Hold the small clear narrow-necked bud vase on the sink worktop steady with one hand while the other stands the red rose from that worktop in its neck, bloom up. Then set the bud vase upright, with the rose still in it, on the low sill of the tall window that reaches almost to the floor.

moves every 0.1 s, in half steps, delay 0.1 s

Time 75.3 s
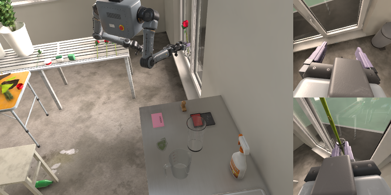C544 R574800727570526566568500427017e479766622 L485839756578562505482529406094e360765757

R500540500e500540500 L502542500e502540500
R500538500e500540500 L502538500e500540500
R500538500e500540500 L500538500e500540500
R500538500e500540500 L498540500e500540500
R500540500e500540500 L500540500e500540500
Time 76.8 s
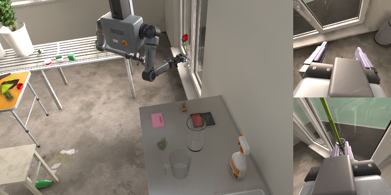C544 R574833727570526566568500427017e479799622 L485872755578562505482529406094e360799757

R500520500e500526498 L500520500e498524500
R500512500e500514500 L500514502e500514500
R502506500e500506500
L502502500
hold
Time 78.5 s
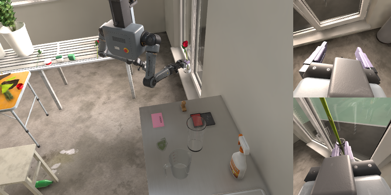C544 R574850727570526566568500427017e479817622 L485890755578562505482529406094e360817757

R500538500e500540500 L500538500e500540500
R500538500e500540500 L500540502e500540500
R500540500e500540500 L500542500e502540500
R500540500e500540500 L502538500e500540500
R500540500e500540500 L502540500e500540500
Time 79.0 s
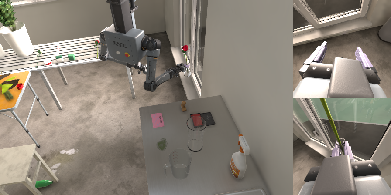C544 R574862727570526566568500427017e479829622 L485901755578562505482529406094e360828757

R500538500e500540500 L500540500e500540500
R500536500e500540500 L500538500e498540500
R500540500e500540500 L500540500e500540500
R500540500e500540500 L500540500e500540500
R500540500e500540500 L500542500e500540500
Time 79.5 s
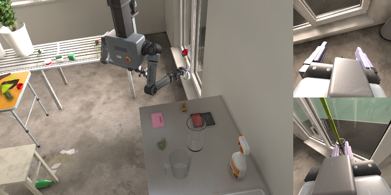C544 R574873727570526566568500427017e479840622 L485912755578562505482529406094e360840757

R500540500e500540500 L500540500e500540500
R500538500e500540500 L500538500e500540500
R500538500e500540500 L500538502e500540500
R502540500e500540500 L500542500e500540500
R502538500e500540500 L500540500e500540500
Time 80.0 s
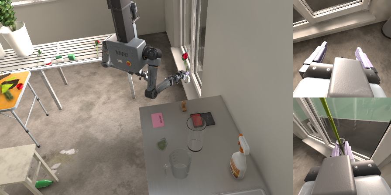C544 R574884727570526566568500427017e479851622 L485923756578562505482529406094e360851757

R500538500e500540500 L502538500e500540500
R500538500e500540500 L500538500e500540500
R500540500e500540500 L500540500e500540500
R500540500e500540500 L500542500e500540500
R500540500e500540500 L500540500e500540500
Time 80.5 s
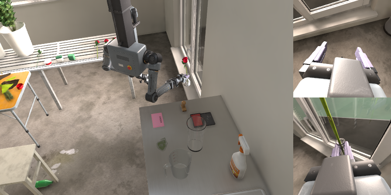C544 R574895727570526566568500427017e479862622 L485935755578562505482529406094e360862757

R500538500e500540500 L500538500e500540500
R500538500e500540500 L500540500e500540500
R500538500e500540500 L500540500e500540502
R500534500e500540498 L502534500e498538502
R500526500e500538498 L500526502e496536503
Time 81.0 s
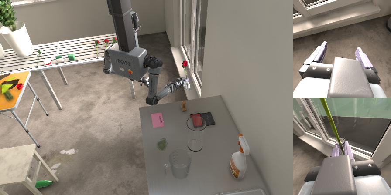C544 R574906727570526566568500427017e479874622 L485946755578562505482529406094e360873757

R500518500e500526498 L500518502e496524501
R500510500e500512500 L500510500e500512500
hold
hold
R505510497500502500500
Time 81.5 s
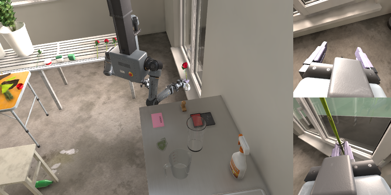C544 R574911727570526566568500427017e479879622 L485950755578562505482529406094e360879757

R510522490500504500500
R516538480500508500500
R523552471500512500500
R527568464500514500500
R530580459500514500500
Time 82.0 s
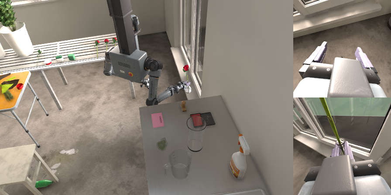C544 R578919723574526562564500423017e478880624 L485950755578562505482529406094e360879757

R532584455500514500500
R532582455500514500500
R534582454500514500500
R538584454498512500500
R544582454498512500500
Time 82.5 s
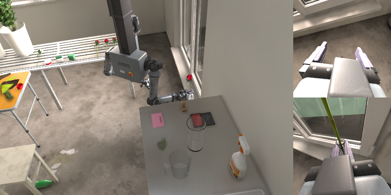C544 R586942710582525552553500416017e481884631 L485950755578562505482529406094e360879757

R548580456500512502500
R548574464500510502500
R541568473498508500500
R531556483
R521546494500504502500
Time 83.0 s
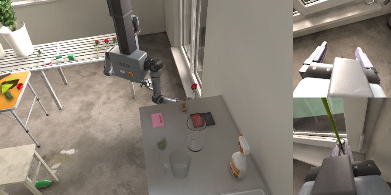C544 R598963699586525544545500411017e493888642 L485950755578562505482529406094e360879757

R512532498500502502500
R504518501
R502510500
hold
hold
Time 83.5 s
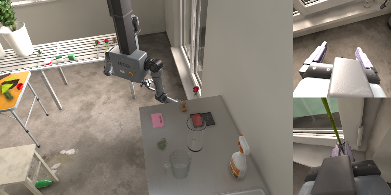C544 R601971699587526542544500410017e500889649 L485950756578562505482529406094e360879757

hold
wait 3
R500498498
hold
R500498498
hold
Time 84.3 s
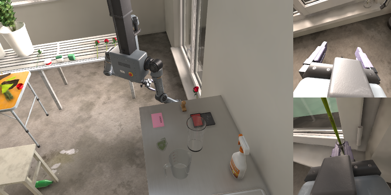C544 R601971698587526542544500410017e500889649 L485950755578562505482529406094e360879757

hold
hold
R500502500
R500504500
R502504500
R502504500
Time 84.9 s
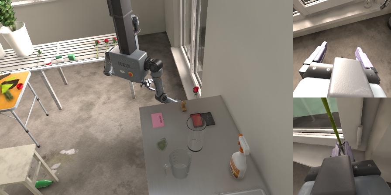C544 R601971698587526542544500410017e500889649 L485950755578562505482529406094e360879757

R502506500
R500506500
R498500500
R498500498
hold
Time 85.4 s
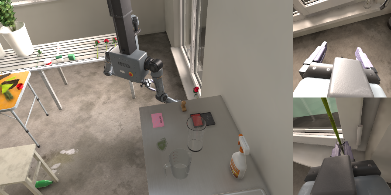C544 R602972698587526542544500410017e501889650 L486950756578562505482529406094e360879757

hold
hold
hold
R500500500500500500533
hold
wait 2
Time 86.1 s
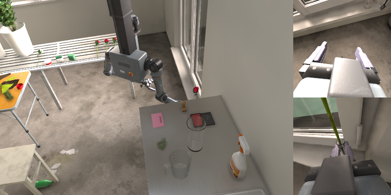C544 R601972698587526543544500410025e501889649 L485950755578562505482529406094e360879757

hold
hold
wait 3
R498500498
R491498494
R477498488
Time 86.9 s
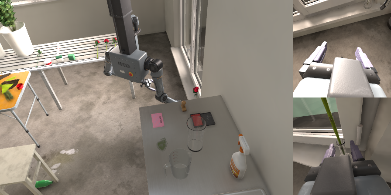C544 R601972698587526543544500410050e500889649 L485950756578562505482529406094e360879757

R461496481
R445490472
R436484468
R432476465
R430468465
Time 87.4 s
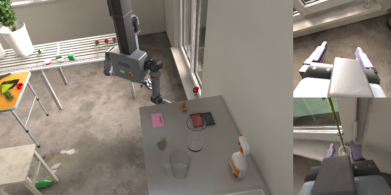C544 R588969692587526542544500410050e489888641 L485950755578562505482529406094e360879757

R434464466
R443468473
R461478481
R480486490
R493494497
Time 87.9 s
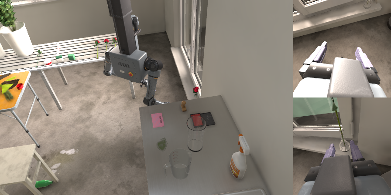C544 R573961684587526542544500410050e473881630 L485950755578562505482529406094e360879757

hold
hold
hold
hold
hold
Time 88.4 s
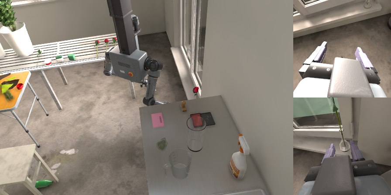C544 R572961684587526542544500410050e472881629 L485950756578562505482529406094e360879757

hold
hold
hold
hold
hold
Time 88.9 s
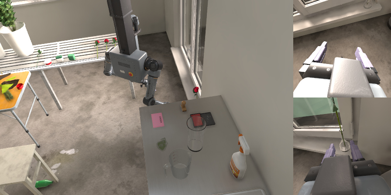C544 R572961684587526542544500410050e472881629 L485950756578562505482529406094e360879757

done
